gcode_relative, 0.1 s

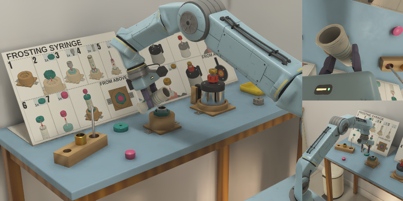R 663 13 113, -35 -17 -92, -42 91 0, 39. Base. Camera -460 888 644, 74 -58 -34, -62 -78 -3

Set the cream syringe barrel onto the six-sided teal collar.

G91 G1 X2.3 Y-3.8 Z2.2 A-2.6 B3.3 C9.2 S29.0
